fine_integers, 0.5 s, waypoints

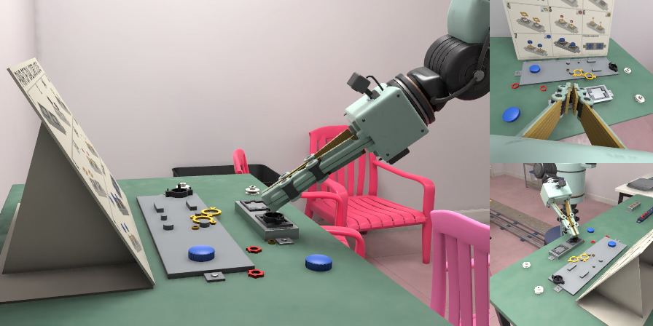R 732 657 62, 25 75 -62, 95 -32 0, 5. Camera -75 957 293, 94 -28 -21, -29 -96 2
73207,65734,6184,-19806,-14262,-9687,460

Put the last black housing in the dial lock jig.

73344,65782,7381,-19964,-14153,-9642,1960
